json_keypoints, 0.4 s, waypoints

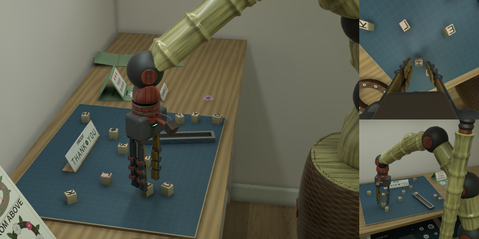R 586 260 60, 0 0 -100, -52 -86 0, 42. Base. Camera 331 1352 811, 14 -87 -47, -99 -16 1
{"arm": {"points": [585.6, 259.4, 179.5, 601.8, 285.9, 59.6, 570.0, 233.1, 59.5]}, "base": [0.0, 0.0, 0.000]}

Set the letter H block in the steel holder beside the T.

{"arm": {"points": [585.6, 259.9, 163.1, 600.6, 284.2, 43.2, 571.6, 236.0, 43.0]}}
